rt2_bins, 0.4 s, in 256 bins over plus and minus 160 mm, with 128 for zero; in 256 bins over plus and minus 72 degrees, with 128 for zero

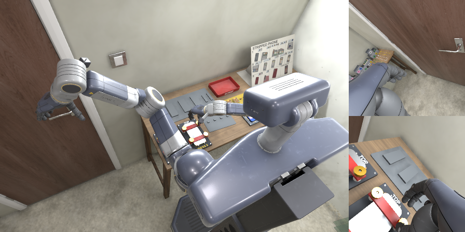R 460 -59 953, 0 -1 -100, 95 33 0, 38, tips 15 20 124, 24 73 125, 6 73 125, -10 41 66, -22 40 59. L 423 527 1367, 0 0 -100, -59 -80 0, 96, tips 15 12 123, 21 -106 124, 4 -106 125, -13 -107 122, -28 -104 102. Base. Camera -95 392 1919, 53 -29 -80, -44 -90 4

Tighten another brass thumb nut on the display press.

0 128 150 130 128 129 189 153 128 128 128 128 128 128 128 128 128 128 128 128 129 127 129 128 128 128 128 128 128 0 128 128 128 128 128 128 128 128 128 128 128 128 128 128 128 128 128 128
